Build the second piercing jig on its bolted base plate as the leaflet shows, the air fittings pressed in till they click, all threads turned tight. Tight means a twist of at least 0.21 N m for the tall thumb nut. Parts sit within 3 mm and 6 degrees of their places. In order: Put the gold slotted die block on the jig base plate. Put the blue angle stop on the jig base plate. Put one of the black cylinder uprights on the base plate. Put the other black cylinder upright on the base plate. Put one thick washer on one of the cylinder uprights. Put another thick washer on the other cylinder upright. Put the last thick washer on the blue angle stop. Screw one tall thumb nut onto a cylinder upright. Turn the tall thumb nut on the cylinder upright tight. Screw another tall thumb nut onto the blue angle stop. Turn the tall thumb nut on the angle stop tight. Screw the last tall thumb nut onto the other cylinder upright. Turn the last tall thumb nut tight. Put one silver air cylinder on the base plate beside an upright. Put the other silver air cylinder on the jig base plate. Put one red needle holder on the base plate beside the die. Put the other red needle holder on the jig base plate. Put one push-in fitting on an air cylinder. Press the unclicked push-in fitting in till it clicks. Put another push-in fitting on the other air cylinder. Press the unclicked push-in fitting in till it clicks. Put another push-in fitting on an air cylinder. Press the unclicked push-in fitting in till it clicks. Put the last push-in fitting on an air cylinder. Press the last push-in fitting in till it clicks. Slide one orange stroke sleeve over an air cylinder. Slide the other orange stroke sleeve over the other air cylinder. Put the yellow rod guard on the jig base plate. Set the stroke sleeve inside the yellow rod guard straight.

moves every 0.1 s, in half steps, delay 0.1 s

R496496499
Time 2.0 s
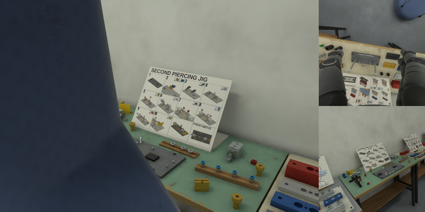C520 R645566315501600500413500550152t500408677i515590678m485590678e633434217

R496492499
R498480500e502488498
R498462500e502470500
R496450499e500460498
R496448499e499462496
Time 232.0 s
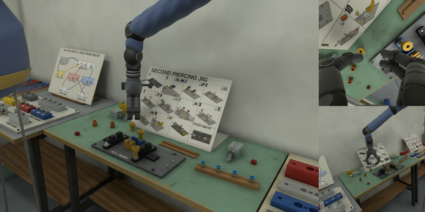C520 R472604521500600500515500401041t500467659i515531660m485531660e544466460

R491496517502438500500e487490516
R493496515502438500500e487488516
R493496515500438500500e484484519
R491498515500438500500e482486521
R491498515500438500500e485488517
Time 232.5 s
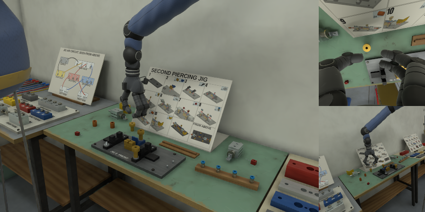C520 R471604525500600500569500428041t500467659i515531660m485531660e540460466

R493502513500442500500e482490519
R493508513500446500500e482494519
R494514511502456500500e485502515
R497522506502470500500
R497512504502484500500
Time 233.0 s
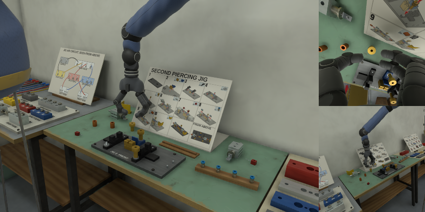C520 R470607529500600500596500473041t500467659i515531660m485531660e535457471

R496506497500494500500
hold
hold
hold
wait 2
R498522500t500502500i500499500m500499500
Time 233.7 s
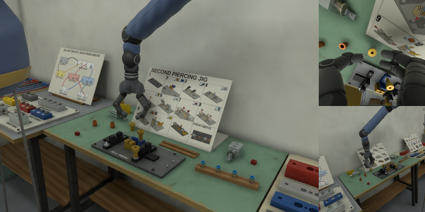C520 R469609530500600500598500480041t500467659i515531660m485531660e534458472

R496544499t500504499i500497499m500497499
R496546499t500502499i500498499m500499499
R498536500t500504499i500497499m500497499e498540498
R498518498t500499500i500500501m500500501e501532496
R498502498t500499501m500500501
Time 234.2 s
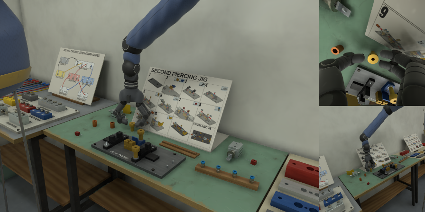C520 R469620530500600500598500480034t500471658i515528659m485528659e533466473

hold
hold
Rt500504500i500495500m500496500
Rt500505500m500495500
Ri500494500m500495500
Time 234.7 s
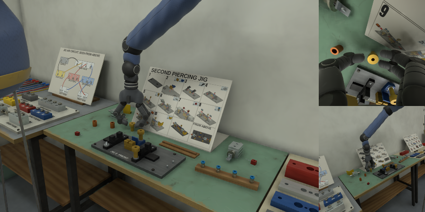C520 R469620530500600500598500480032t500472659i515527661m485527660e533467472

Rt500503500i500494500m500495500
Rt500502500i500494500m500495500
Rt500503500i500494500m500495500
Rt500503500i500494500m500495500
Rt500500499i500494500m500499500
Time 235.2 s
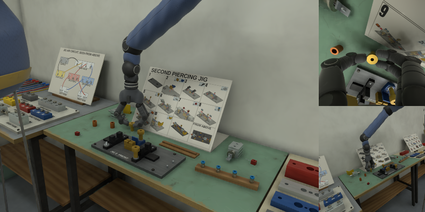C520 R469620530500600500598500480020t500476659i515518661m485520660e533467472

Rt500501499i500499499m500499499
Rt500504498i500498498m500497498
Rt500505497i500498497m500496498
Ri500497498
Rt500505498i500496498m500495498
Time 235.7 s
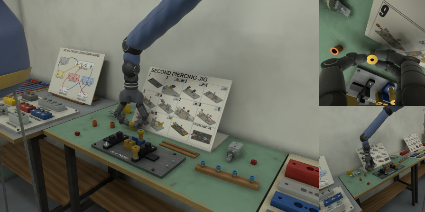C520 R469620530500600500598500480017t500478658i515516660m485519660e533467472

hold
hold
R498474498i500496499m500495498
R497450495500498500500t500505498m500494498
R490430480500488500500
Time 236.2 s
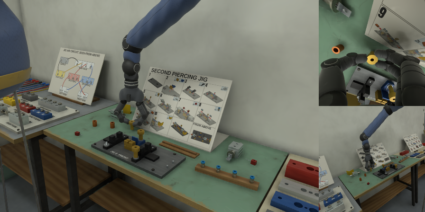C520 R469616530500600500598500480017t500478658i515515660m485519660e534466472

R481426460500476500500t500506498i500495498
R470448433498460500500t500507497m500493497
R461478413498446500500
R457494404500440500500
R455498402500440500500e518524479
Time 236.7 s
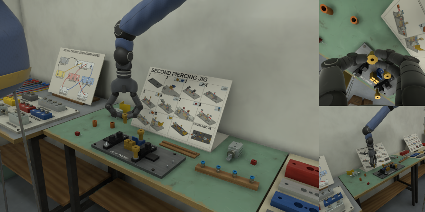C520 R462604514500600501599500516016t500478658i515515660m485518660e538455468

R457498402498440500500
R459498405498440500500
R459498413500446500500
R465502424500454500500
R477518449498468500500
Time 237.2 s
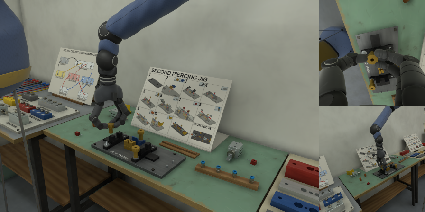C520 R450604487500600502573499569016t500478658i515515660m485518660e539460467

R489532473498484500500
R494522489498494502500
hold
R498496500
hold
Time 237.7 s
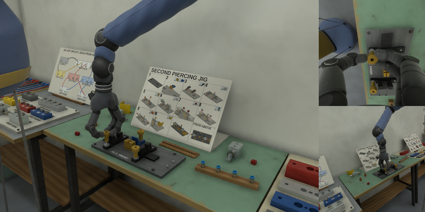C520 R449609483499600501567500574016t500478658i515515660m485518660e538463467

hold
hold
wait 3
R498498500500500498500
R496500499501500496500
R496502499499500496500
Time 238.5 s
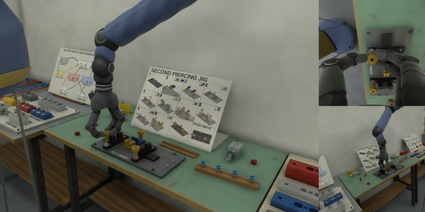C520 R449609483500600501567500574016t500478658i515515660m485518660e538463467

R496502499
hold
R498500498
R498502498
R498502498
